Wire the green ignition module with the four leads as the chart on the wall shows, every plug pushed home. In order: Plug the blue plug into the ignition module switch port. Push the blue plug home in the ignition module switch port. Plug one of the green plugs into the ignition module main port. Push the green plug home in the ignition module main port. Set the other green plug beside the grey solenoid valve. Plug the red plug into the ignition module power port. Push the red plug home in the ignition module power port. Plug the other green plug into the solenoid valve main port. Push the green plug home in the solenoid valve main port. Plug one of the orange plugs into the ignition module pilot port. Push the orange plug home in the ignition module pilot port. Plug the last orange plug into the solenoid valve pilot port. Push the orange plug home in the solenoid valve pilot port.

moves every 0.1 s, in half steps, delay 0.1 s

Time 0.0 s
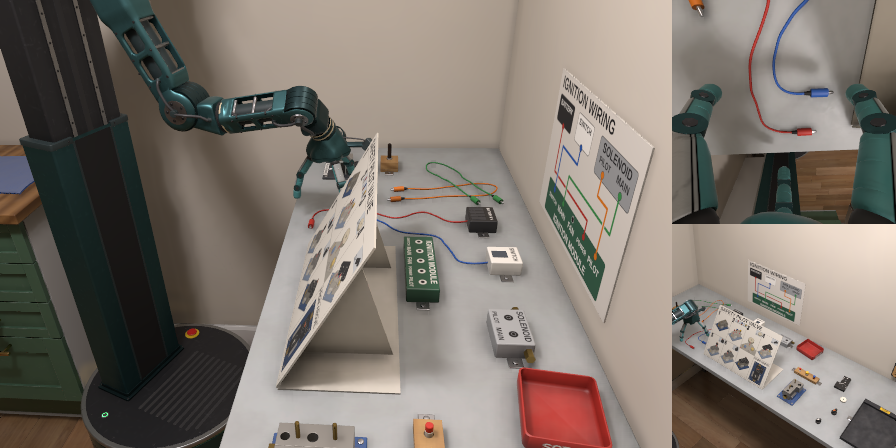C530 R494643533506600501439504421148t500416653i573542653m427542653e416589535

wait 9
R498496499498498499500
R487478491492490493500t500506500i495497500m505497500
R475458479483480489500t500512500i490494500m510494500
R456442464473472483500t500511500i490494500m510494500
R443436450465468481500t500509500i491495500m509495500
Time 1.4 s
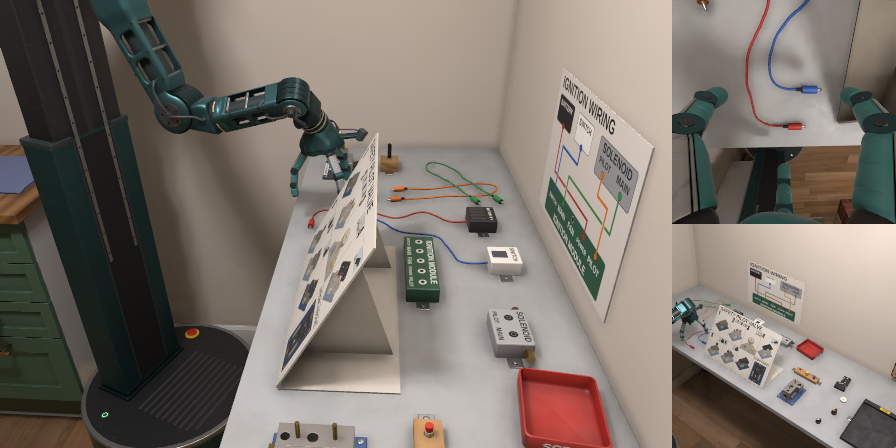C530 R491637530512599493447501415133t500425653i565538653m435538653e412591536

R433442438459466484500t500506500i491495500m509495500
R431450430455468487500t500505500i491495500m509495500
R428460427453470490500t500505500i491495500m509495500
R426468423452472496500t500507500i491495500m509495500
R422478421452472501500t500508500i490494500m510494500
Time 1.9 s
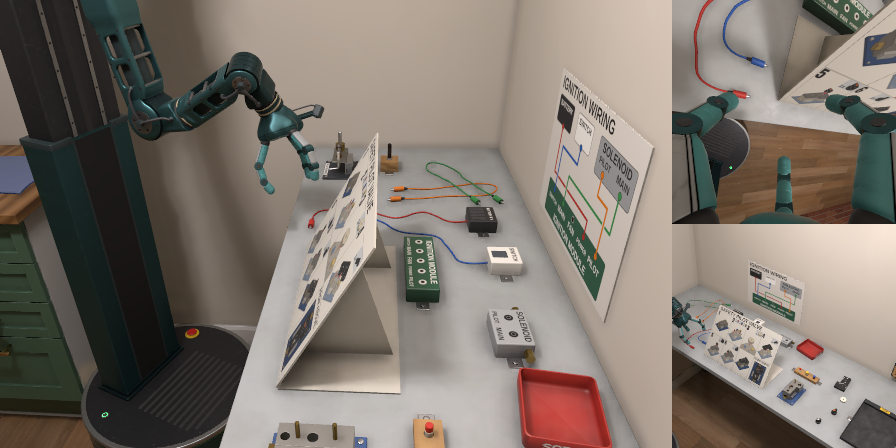C530 R474623513531588464471473408106t500435653i552530653m448530653e396596538

R420486422452470508500t500508500i490494500m510494500
R416498424454468513500t500508499i490494498m510494498
R411508429457466520500t500508500i490494493m510494493
R409524437462464527500t500508500i490494488m510494488
R409536446467462532500t500510498i489494486m511494486
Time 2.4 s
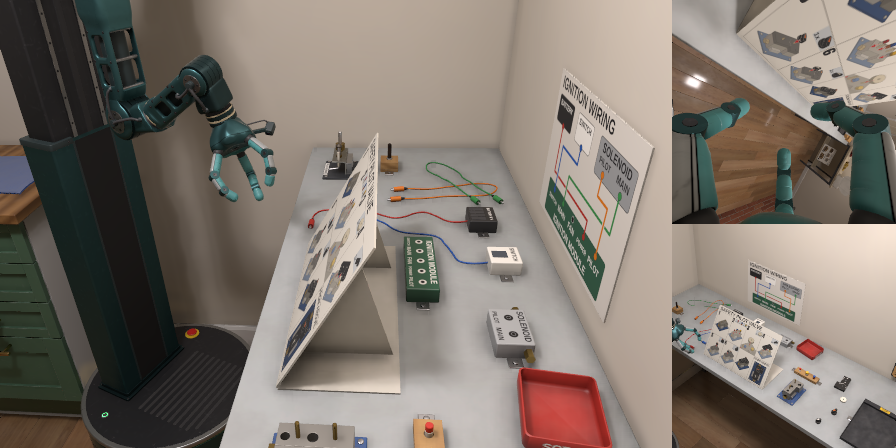C530 R452621493538573443501438422072t500448653i535520648m465520648e382597544

R412548461475460534500t500512493i490494491m510494491
R418554475484462534500t500512489i491495495m509495495
R430554487493466533500t500512487i492495499m508495499
R446546495499472527500t500511490i495497499m505497499
R469528499500484516500t500509495i496498500m504498500
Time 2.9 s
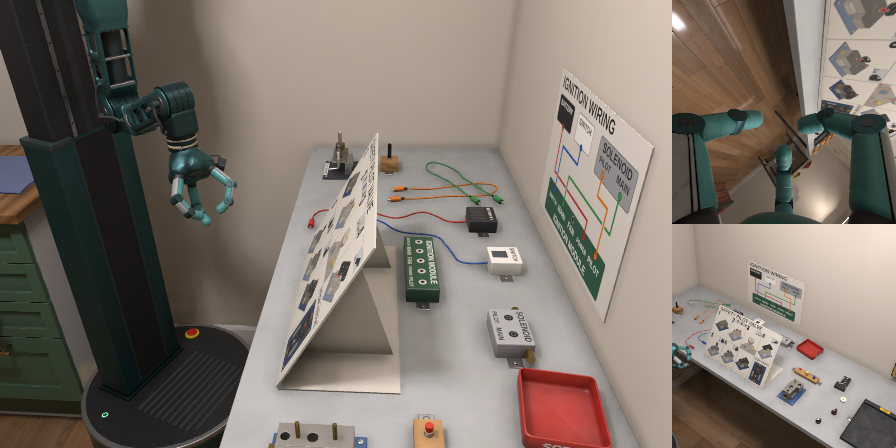C530 R432633486538574444543433439037t500467639i521512637m479512637e373596552

R488512500t500506499
Rt500505500
Rt500504500
Rt500504499i498499499m502499499
R500490500t500502500i500500499m500500499e500490500
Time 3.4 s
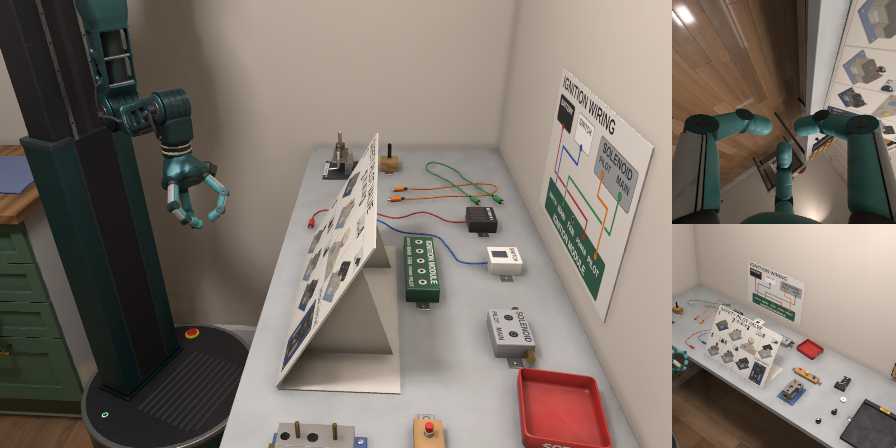C530 R429636486537576446548435441027t500477637i518511637m482511637e372596553

R500476500i501500500m499500500e500476500
R500468500e500466500
R500474500e500472500
hold
hold
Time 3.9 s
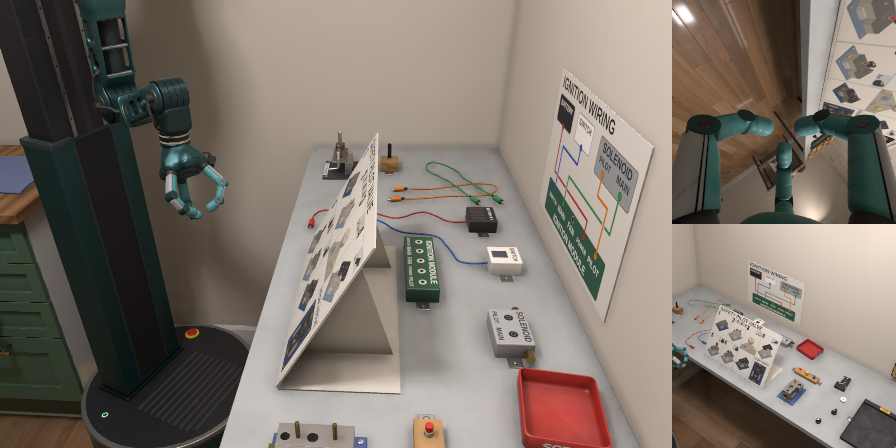C530 R429630486536576446548435441026t500478637i518511636m482511636e373591553

R500500500
hold
hold
B500500501
B503500506
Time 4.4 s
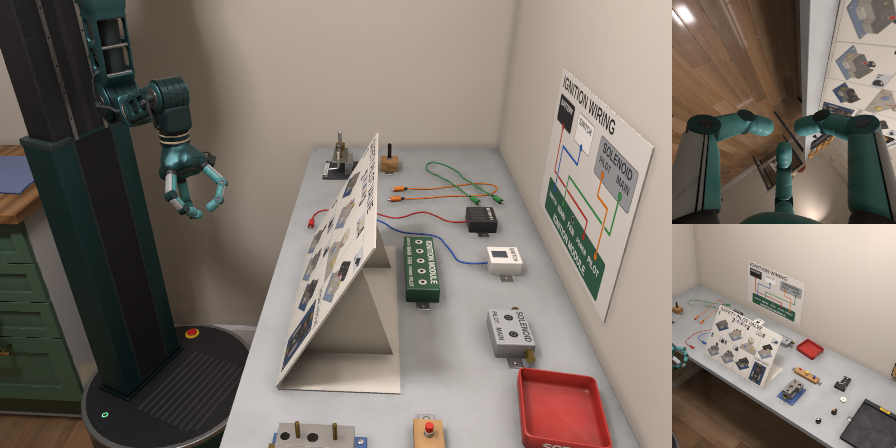C530 R429630486536576446548435441026t500478637i519511636m482511636e373590553

B508500515
B513500526
B518501536
R504502500 B523501546
B528501554
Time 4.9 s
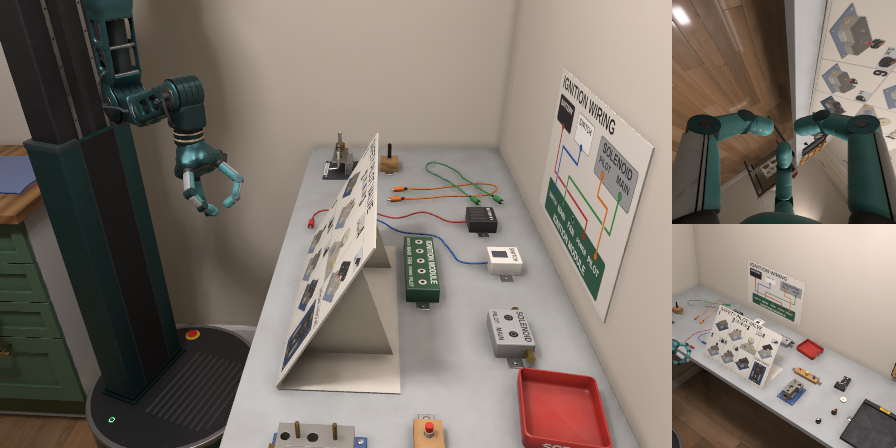C530 R440630489541576449553435446026t500478637i519511636m482511636e377590552

R504500502 B532502562
B536502570
B539503575
B541503578
B542503582
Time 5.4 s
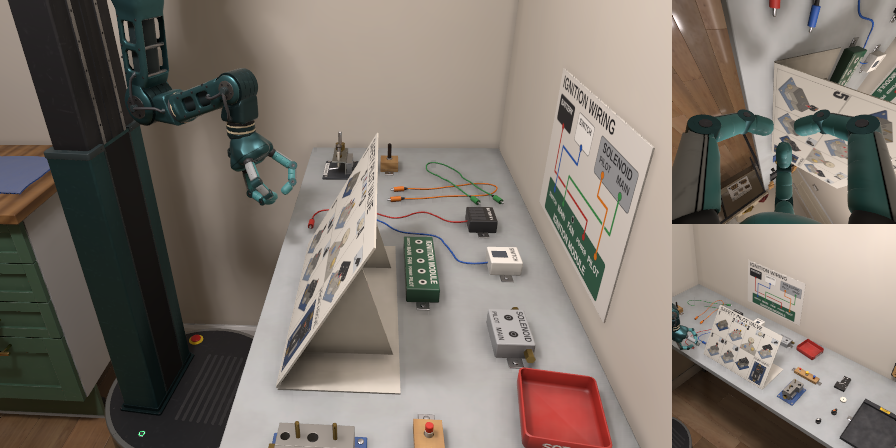C530 R470630504552576460564435460026t500478637i519511636m482511636e393590549

B543503584
B543504585
B543504584
B542503581
B541503576
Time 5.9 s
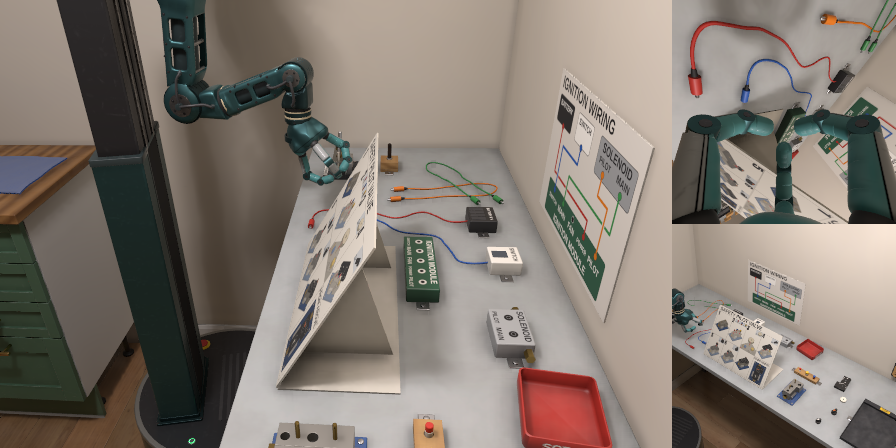C530 R501630531561576478574435481026t500478637i519511636m482511636e413591551

B538503573
B535503568
B531502560
B527502551
B522501542
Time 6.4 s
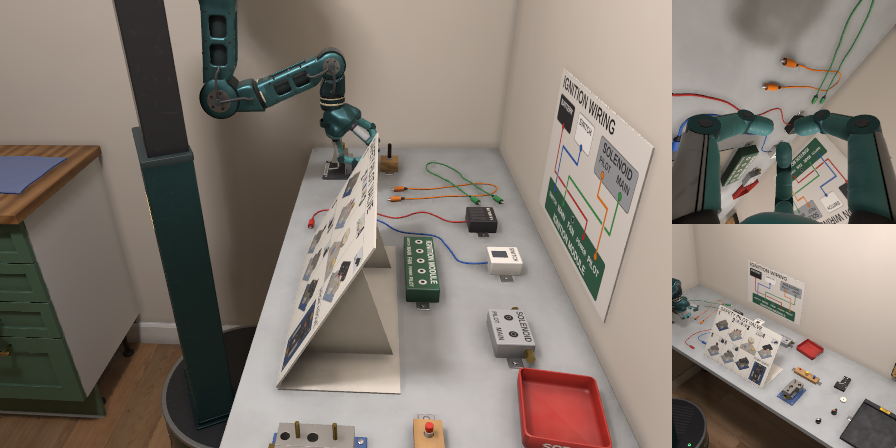C530 R520630559565576493576435499026t500478637i519511636m482511636e430591558

B517501534
B512501524
B507501515
R497498496
hold
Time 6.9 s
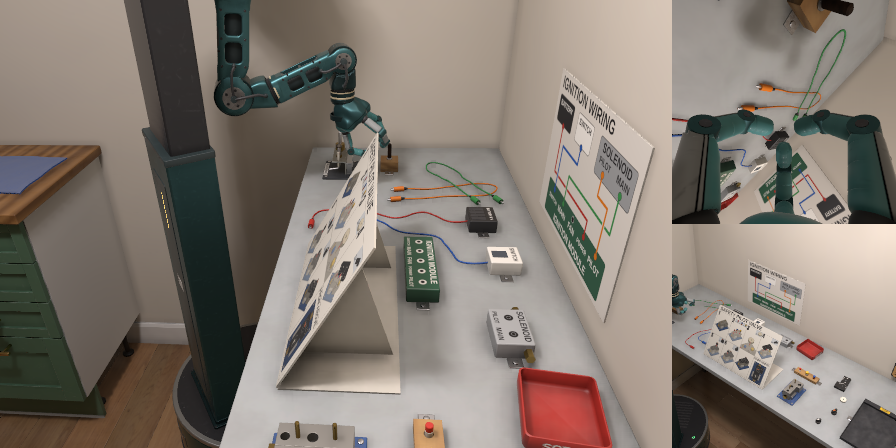C530 R525630571565576499576435506026t500478637i519511636m482511636e437591562

hold
hold
hold
hold
R503494490489490499500
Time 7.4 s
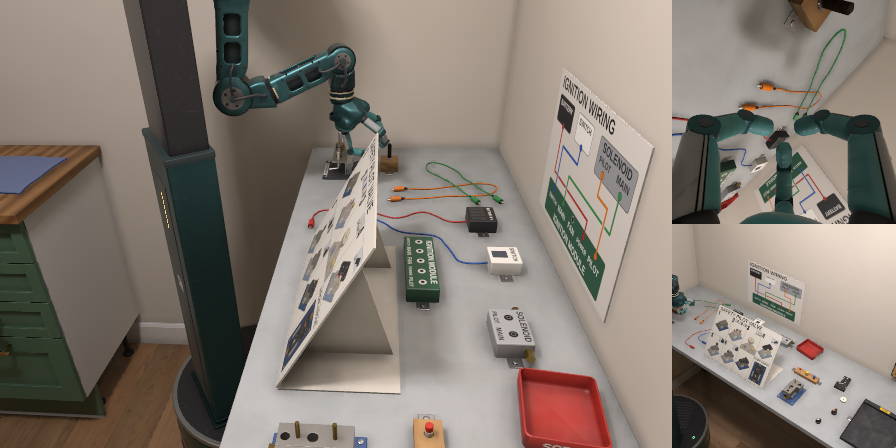C530 R524630571565576499576435506026t500478637i519511636m482511636e437590562

R506488476479480497500
R508482465469472499500
R506482455462468499500
R500484450457466504500
R493486446454466509500
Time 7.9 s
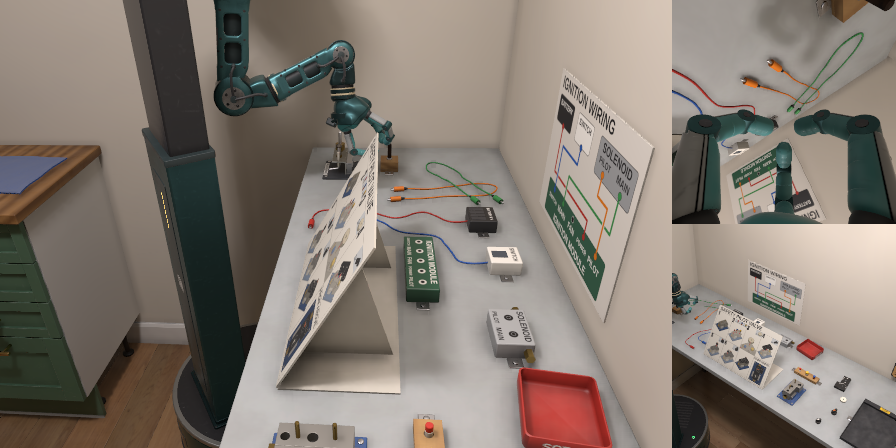C530 R525626563566575496570440537026t500478637i519511636m481511636e437591562

R486488442452470517500
R481492439452474521500
R475498441454476525500
R470502442454478530500
R465508447456480535500
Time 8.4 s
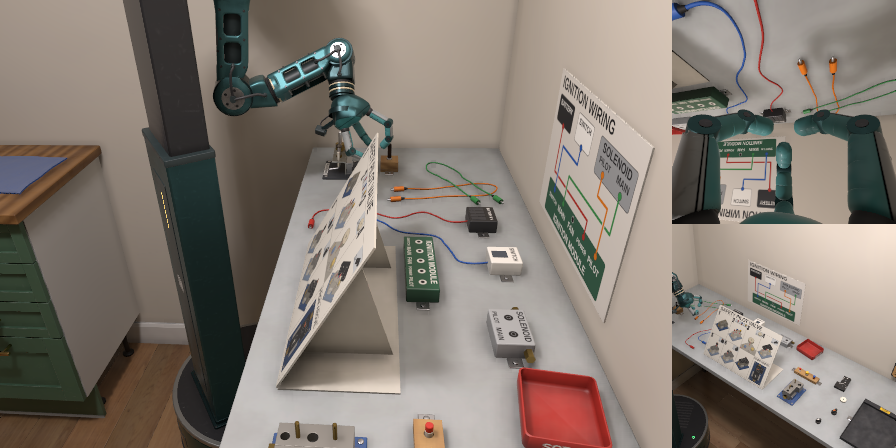C530 R521625547555581480563475573026t500478637i519511636m481511636e437591562

R462512452458482539500
R462518461464482542500
R463522468467480544500
R465526476471480545500
R466528479474480547500
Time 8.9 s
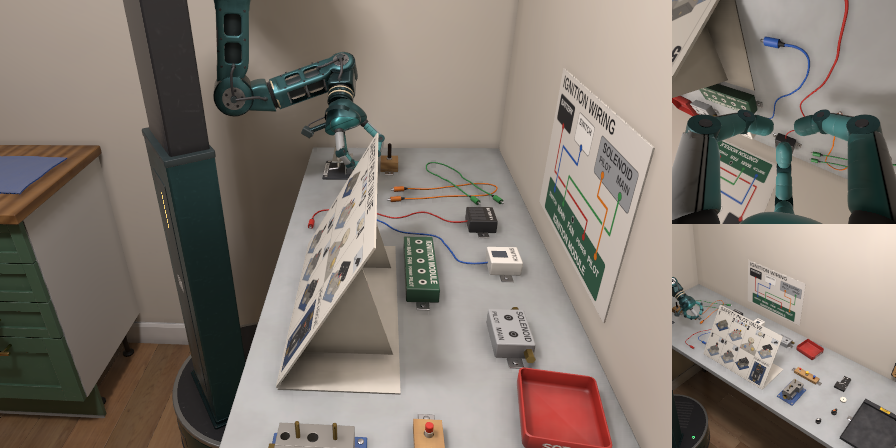C530 R510629536530586460549522585026t500478637i519511636m481511636e437591562

R468530483476480548500
R469532485479478548500
R473536487482480545500
R475540487485484540500
R480544487489488528500
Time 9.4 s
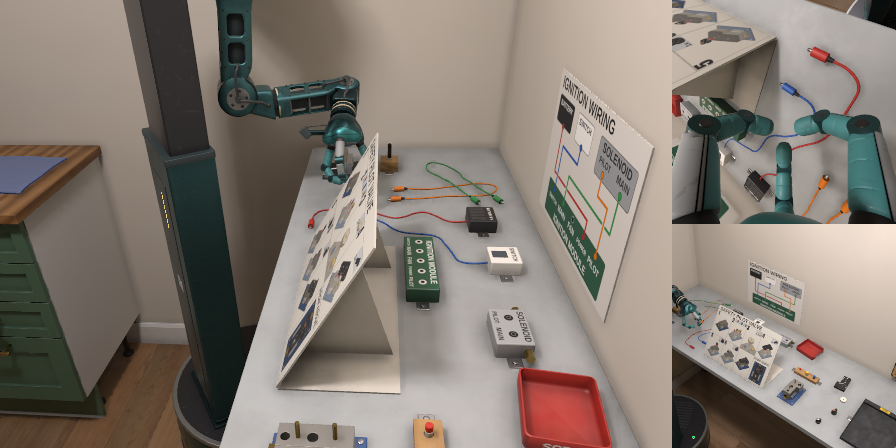C530 R501637531502584446517553583026t500478637i519511636m481511636e439591561

R486542488495492518500
R492528493498496508500
hold
R500500500500500500500
hold
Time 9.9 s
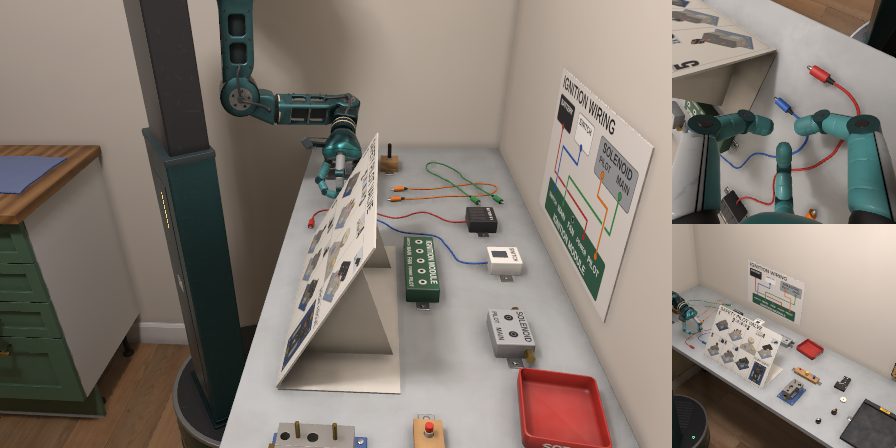C530 R499644529496582443506558582026t500478637i519511636m481511636e440591562

R499504497
R501522482
R500540466500502500500
R498550458
R497550460500502500500
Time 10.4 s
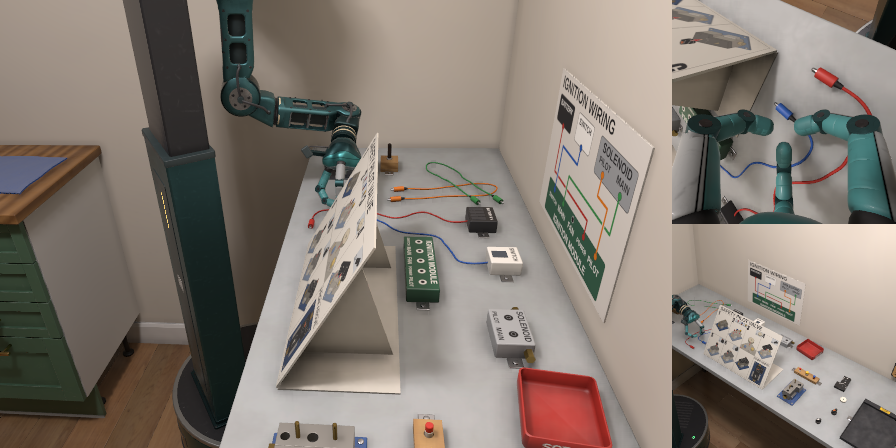C530 R499650525495582443507557582026t500478637i519511636m481511636e441591562

R498542467
R499532477
R499522486
R499514490
hold
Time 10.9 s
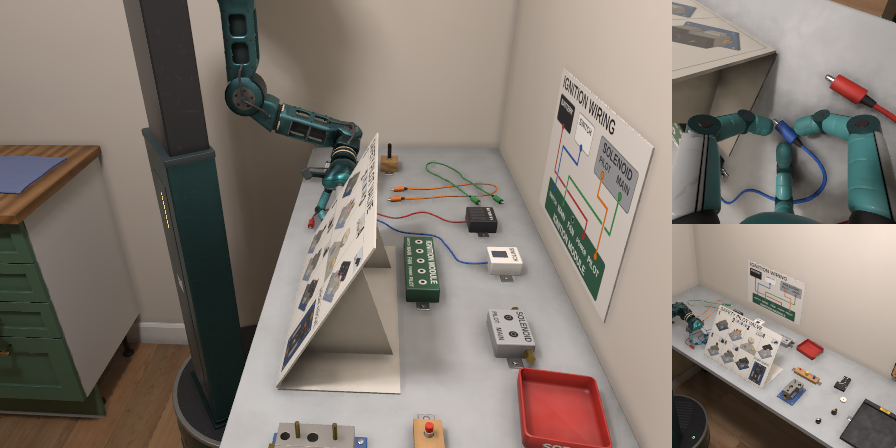C530 R498659518494582443507558581026t500478637i519511636m482511636e444591564

hold
hold
R501504498t500505500i496498500m504498500
R501506498
Rt500505500i496498500m504498500
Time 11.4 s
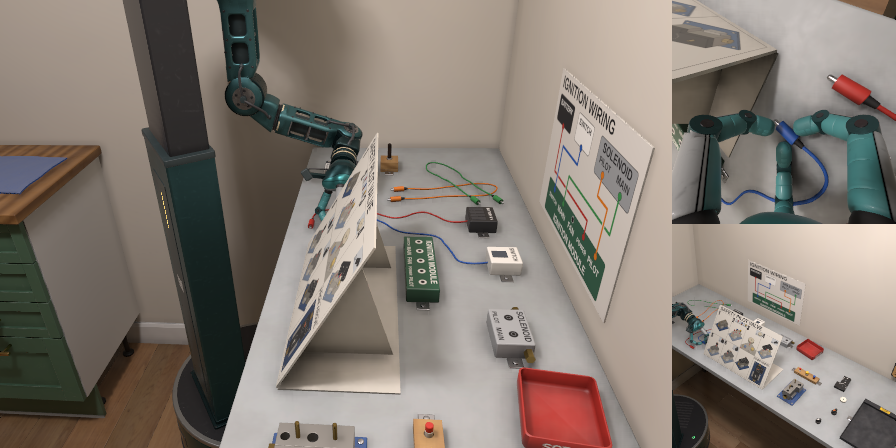C530 R498659517495582443507557582022t500481637i517510636m483510636e444591564

Rt500504500i496498501m504498501
R498504499t500504500i496498501m504498501
Rt500504500i499499500m501499500
Rt500504500i501500500m499500500
Rt500500499i497498498m503498498
